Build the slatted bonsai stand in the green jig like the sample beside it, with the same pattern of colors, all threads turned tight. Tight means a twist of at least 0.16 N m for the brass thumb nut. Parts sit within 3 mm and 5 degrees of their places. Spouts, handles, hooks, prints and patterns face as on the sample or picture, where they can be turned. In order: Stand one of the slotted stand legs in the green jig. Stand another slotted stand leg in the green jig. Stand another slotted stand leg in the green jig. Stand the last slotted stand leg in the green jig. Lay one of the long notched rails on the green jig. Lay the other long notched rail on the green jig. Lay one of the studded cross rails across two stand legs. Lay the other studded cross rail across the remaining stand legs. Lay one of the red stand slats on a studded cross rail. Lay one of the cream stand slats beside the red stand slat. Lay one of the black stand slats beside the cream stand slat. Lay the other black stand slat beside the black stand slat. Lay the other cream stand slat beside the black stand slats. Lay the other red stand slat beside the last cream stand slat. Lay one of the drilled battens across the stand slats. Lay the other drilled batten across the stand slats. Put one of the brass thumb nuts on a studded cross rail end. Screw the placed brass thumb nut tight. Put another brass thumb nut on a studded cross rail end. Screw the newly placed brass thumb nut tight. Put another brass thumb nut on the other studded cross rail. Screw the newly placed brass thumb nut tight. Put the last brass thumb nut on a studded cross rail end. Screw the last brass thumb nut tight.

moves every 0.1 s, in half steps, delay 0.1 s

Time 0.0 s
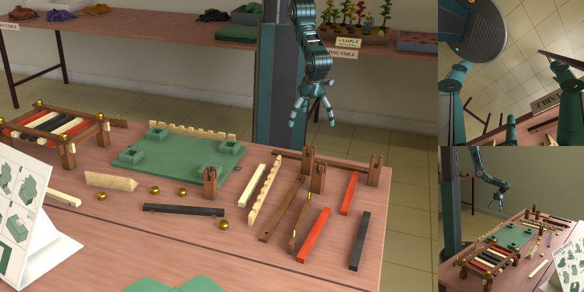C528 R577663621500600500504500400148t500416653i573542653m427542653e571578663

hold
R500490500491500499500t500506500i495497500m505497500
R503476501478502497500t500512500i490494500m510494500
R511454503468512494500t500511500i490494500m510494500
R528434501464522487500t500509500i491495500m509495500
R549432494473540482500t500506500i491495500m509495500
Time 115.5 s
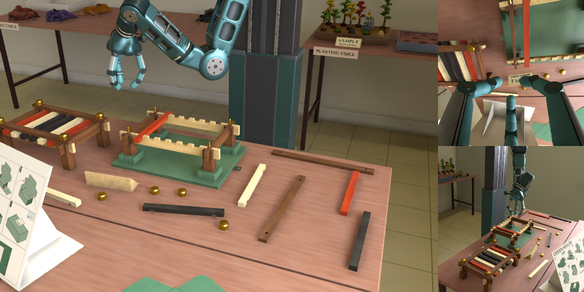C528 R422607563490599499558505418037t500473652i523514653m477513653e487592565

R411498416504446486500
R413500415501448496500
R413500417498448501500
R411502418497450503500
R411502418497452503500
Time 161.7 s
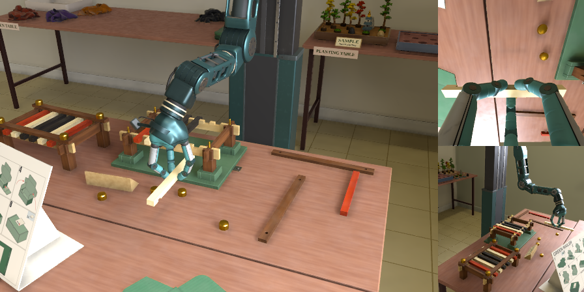C528 R460639487501600501578499562020t500484650i514508650m480511653e506577555

R413500491499500503500
R434500497
R455498498
R478498499
R496500499
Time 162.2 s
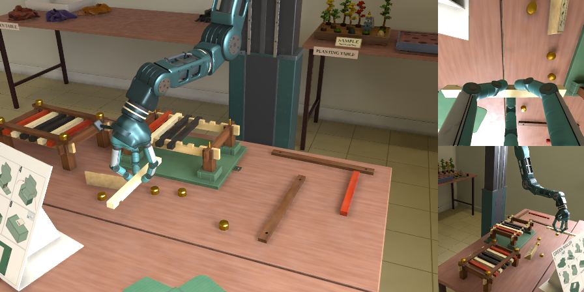C528 R444639486500600501578499562020t500484650i514508650m480511653e497574549

R500500500
hold
hold
B495500500
B485500500
B474500500
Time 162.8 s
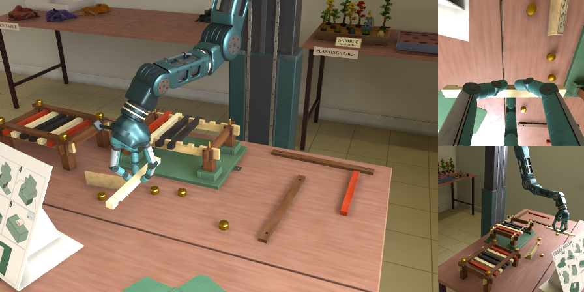C528 R444640487500600501578499562020t500484650i514508650m480511653e498574551

B464500501
B455500501
B447500501
B441500501
B437500501
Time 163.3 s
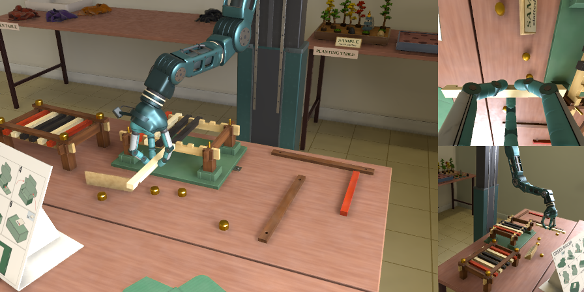C528 R453639508500600501578500562020t500484650i514508650m480511653e505574569

B435500501
B434500501
B434500501
B436500501
B441500502
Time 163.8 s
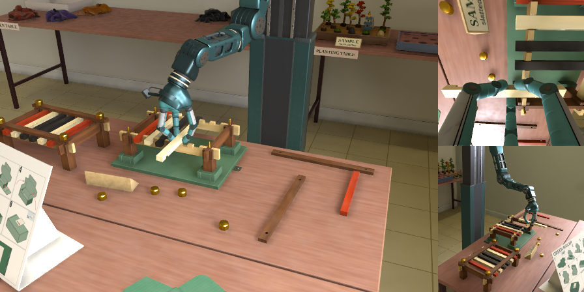C528 R467639542500600500578500563020t500484650i514508650m480511653e518574602

B447500501
B454500501
B462500501
B472500501
B483500500
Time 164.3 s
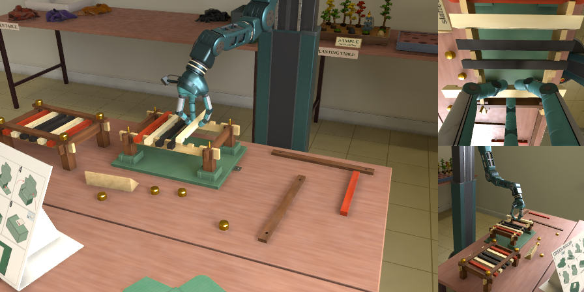C528 R477639567500600500578500563020t500484650i514508650m480511653e530574630

hold
hold
hold
hold
hold
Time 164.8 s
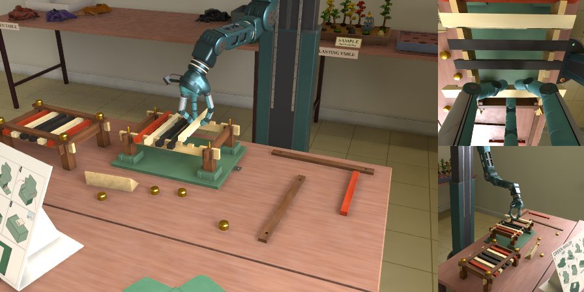C528 R477640567500600501578500563020t500484650i514508650m480511653e530574631

hold
hold
hold
hold
R497506503
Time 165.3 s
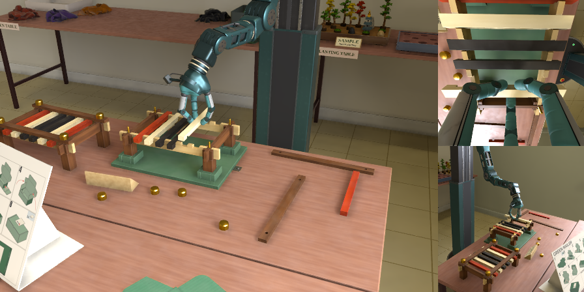C528 R477639568500600500578500563020t500484650i514508650m480511653e530574631

R497512509500502500500
R497516511
R500514506
R500508500
hold
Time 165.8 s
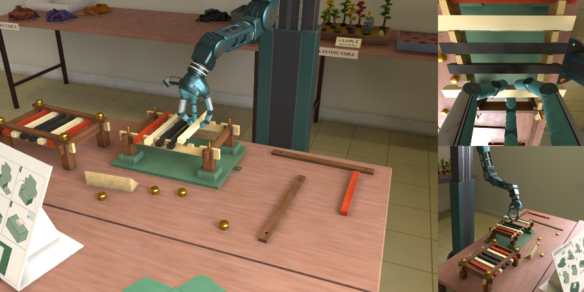C528 R477643569500600500578500562020t500484650i514508650m480511653e530574632

hold
R500500500
hold
R501504502499500498500
R501508502499500496500
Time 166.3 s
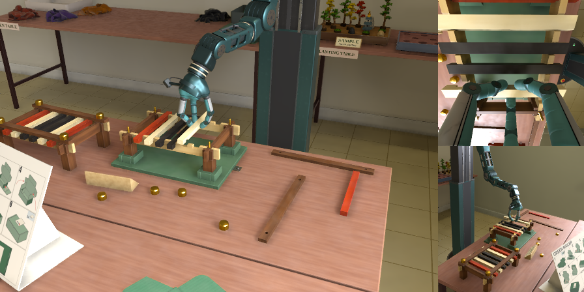C528 R477643569500600500578500562020t500484650i514508650m480511653e530574632

R501510502
R500508500
R502508499
R502506499
R500506500
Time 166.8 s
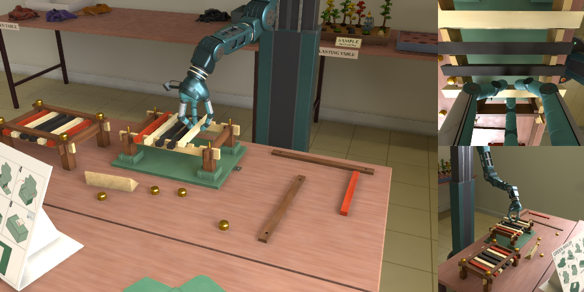C528 R477645569502600500578499562020t500484650i514508650m480511653e529574632

R500508500
R500508500
R500508500
R500508500
R501510502
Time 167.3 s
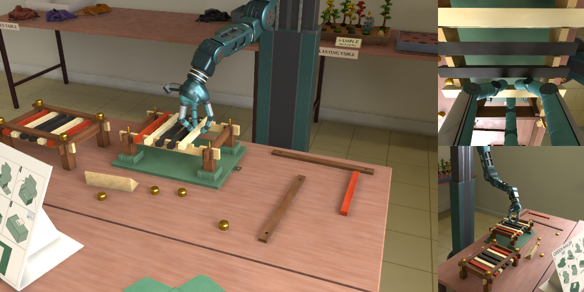C528 R477648569502600500578499562020t500484650i514508650m480511653e529573631

R501508502
R500504500
hold
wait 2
R502498499t500502499i496497498m511494495
R504498499t500496501i502501501m504497498
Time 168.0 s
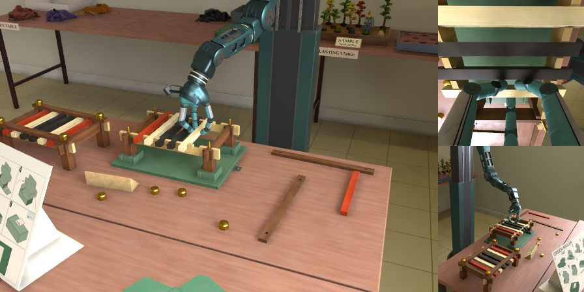C528 R477649569501600500578499562020t500484650i514508650m480511653e529573631

R506498498t500491502i508504502m498501499
R504498499t500490502i509505502m496502500
Rt500492502i508505502
Rt500496501i506503502
Rt500499500i503501501
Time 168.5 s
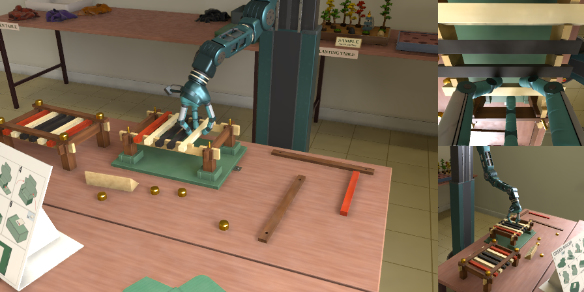C528 R478648569501600500578499562038t500472653i523514652m477513652e529573631

R500494500
R500470500t500501500
R500440500i499500500
R502406499
R506382498
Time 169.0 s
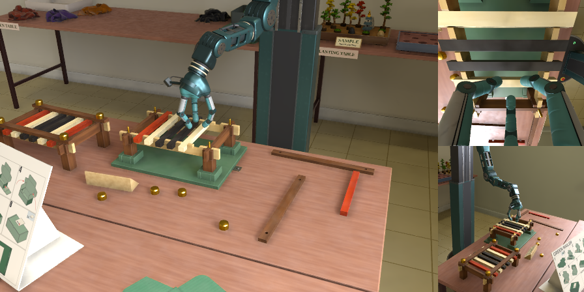C528 R478639569501600500578499562038t500473653i524514653m477513652e530574632

R513372494
R520372491
R531374485
R543380477
R565394468501502497500
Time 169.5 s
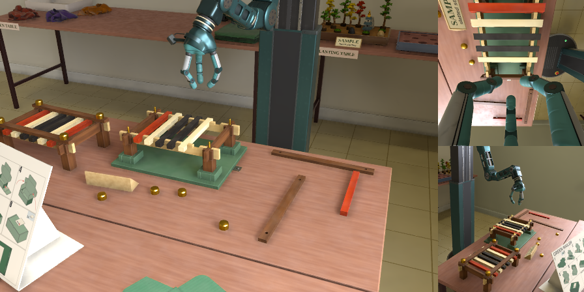C528 R485602566501600499578500562038t500473653i524514653m477513652e530572628

R587416458
R606448450
R616476444500502500500
R618492444
R620498443
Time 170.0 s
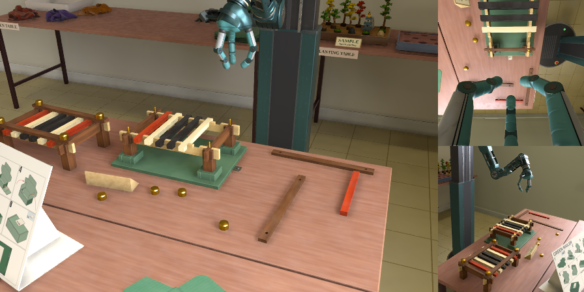C528 R510589554501600499579500561038t500473653i524514653m477513652e537570619

R618500444502500499500
R618500444
R620500443500502500500
R621500445
R619498446
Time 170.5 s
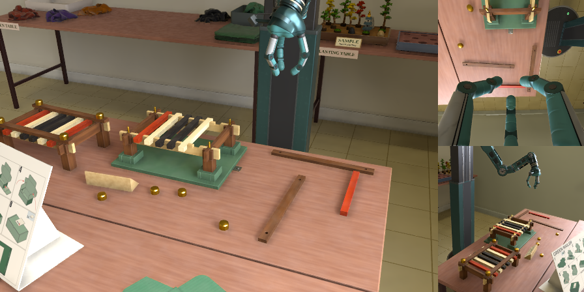C528 R546589538501600500580499560038t500473653i524514653m477513652e555563606

R619498446
R618500444
R614500445498502501500
R602500453
R586500461
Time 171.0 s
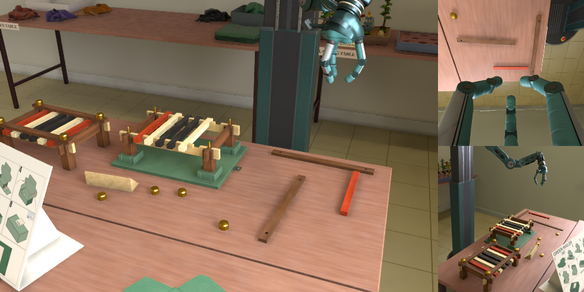C528 R577589523500600500581500559038t500473653i524514653m477513652e571548595

R564500470
R544498481
R520500491
hold
hold
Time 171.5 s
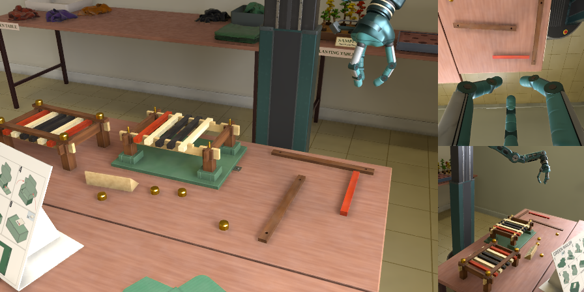C528 R588589519500600500581500559038t500473653i524514653m477513652e577539590

hold
R500500500
R500504500
R500512500e501510497
R500522500e501520497
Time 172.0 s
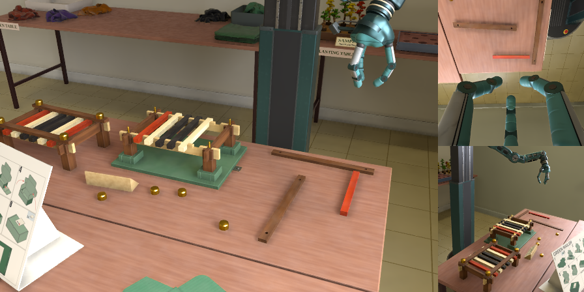C528 R588590519500600499581500559038t500473653i524514653m477513652e577539590

R500528500e501530497
R500534500e499536498
R500544500e500540500
R500548500e500540500
R500542500e500538500
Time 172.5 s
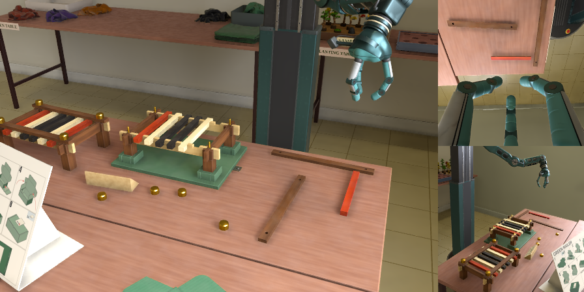C528 R588601519500600500581500559038t500473653i524514653m477513652e577550590

R500538500e500538500
R498538501e499538498
R498536501e499536498
R500534500e499534498
R500534500e501534497
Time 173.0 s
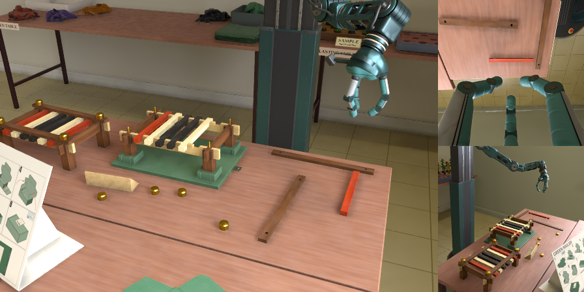C528 R588611519500600500581500559038t500473653i524514653m477513652e577558590

R500536500e502536499
R500536500e500536500
R500534500e500536500
R500534500e499536498
R500536500e499538498
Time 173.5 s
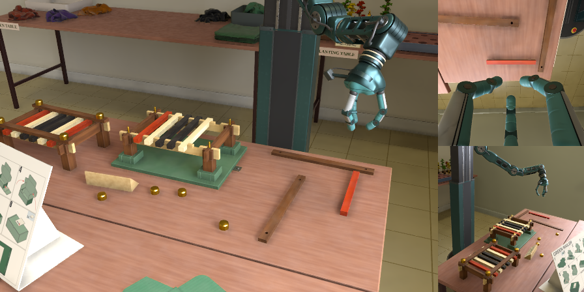C528 R588620519500600500581500559038t500473653i524514653m477513652e577568590

R500540500e500538500
R500536500e500538500
R501538502e500538500
R500536500e500536500
R500536500e499536498
